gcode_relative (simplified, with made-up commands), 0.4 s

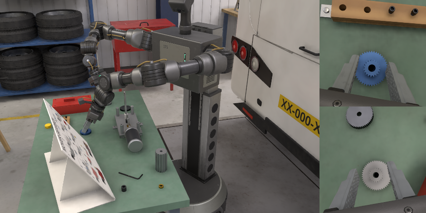R 366 -335 908, -9 53 -85, 98 17 0, 45. L 632 -134 869, 41 -34 -85, -64 -77 0, 43. Base. Camera 1262 1070 1633, -62 -65 -45, -72 69 -1

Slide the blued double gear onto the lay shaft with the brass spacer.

T2 G91 G1 X0.0 Y0.0 Z0.0 A0.1 B-0.1 C0.0 S0.0
